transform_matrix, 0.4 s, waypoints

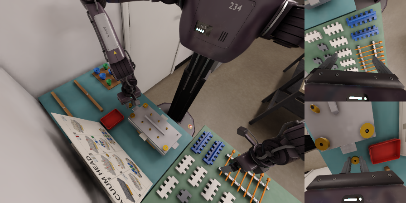R 372 -217 71, 0 0 -100, 92 -39 0, 24. L 401 330 182, 0 0 -100, -82 57 0, 110. Base. Camera 690 57 740, -51 -23 -83, -53 84 9
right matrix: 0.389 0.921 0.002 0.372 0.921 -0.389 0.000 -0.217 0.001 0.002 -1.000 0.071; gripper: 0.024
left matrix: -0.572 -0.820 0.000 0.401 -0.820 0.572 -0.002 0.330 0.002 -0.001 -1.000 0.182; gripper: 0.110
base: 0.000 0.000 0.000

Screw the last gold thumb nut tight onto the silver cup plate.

right matrix: 0.222 0.975 0.003 0.379 0.975 -0.222 0.004 -0.153 0.005 0.002 -1.000 0.141; gripper: 0.000
left matrix: -0.579 -0.815 0.000 0.401 -0.815 0.579 -0.002 0.330 0.002 -0.002 -1.000 0.182
